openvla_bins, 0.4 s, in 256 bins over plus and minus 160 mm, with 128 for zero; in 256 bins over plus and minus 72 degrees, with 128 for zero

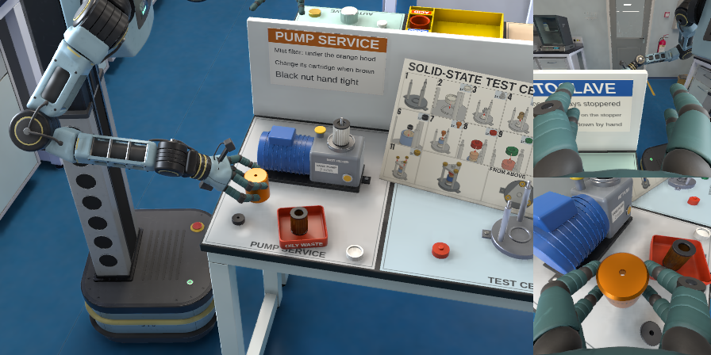R -28 11 1744, 83 23 50, 26 64 -73, 48, tips 19 -32 131, 19 33 131, -19 33 131, -19 -32 131. L 28 -457 1937, -24 73 -64, -97 -13 22, 112, tips 19 66 131, 19 -66 131, -19 -66 131, -19 66 131. Base. Camera 2050, -5 -74 -67

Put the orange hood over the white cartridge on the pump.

147 95 110 127 124 125 76 128 128 128 128 128 128 128 128 128 128 128 128 128 128 128 128 128 128 255 128 128 128 128 128 128 128 128 128 128 128 128 128 128 128
